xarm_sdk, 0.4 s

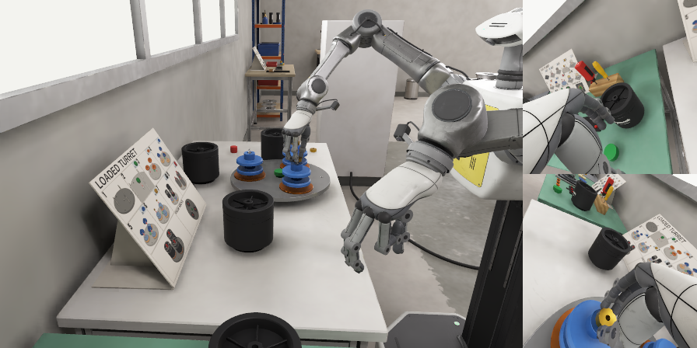R 604 -111 155, 0 0 -100, 59 81 0, 22, tips 15 31 134, 26 69 135, 6 70 135, -11 46 60. L 503 550 235, 0 0 -100, -84 -54 0, 71, tips 12 -8 134, 26 -94 135, 7 -94 136, -11 -44 71. Base. Camera 650 1055 568, 6 -92 -38, -100 -6 0
right.set_servo_cartesian([603.9, -111.0, 155.3, 179.8, -0.1, 143.7])
right.set_gripper_position(183)
right.move_thumb(15.3, 30.6, 133.7)
right.move_index(26.4, 68.5, 135.3)
right.move_middle(6.4, 69.7, 135.1)
right.move_ring(-10.7, 46.3, 60.2)
left.set_servo_cartesian([502.5, 549.5, 234.5, -180.0, 0.1, -57.2])
left.set_gripper_position(579)
left.move_thumb(11.5, -7.5, 133.9)
left.move_index(26.0, -94.3, 135.1)
left.move_middle(6.9, -94.3, 135.6)
left.move_ring(-10.7, -43.9, 70.8)
base.move(0.0, 0.0, 0.0)

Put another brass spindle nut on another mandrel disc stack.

right.set_servo_cartesian([604.8, -110.8, 155.7, 179.9, 0.0, 152.1])
right.set_gripper_position(196)
right.move_thumb(15.3, 29.4, 133.7)
right.move_index(26.9, 68.8, 135.4)
right.move_middle(6.5, 71.1, 135.4)
right.move_ring(-10.7, 45.5, 60.8)
left.set_servo_cartesian([501.9, 550.0, 234.6, -180.0, 0.1, -57.2])
left.set_gripper_position(581)
left.move_thumb(11.4, -7.6, 133.8)
left.move_index(26.0, -94.5, 135.1)
left.move_middle(6.9, -94.4, 135.5)
left.move_ring(-10.7, -44.0, 70.2)
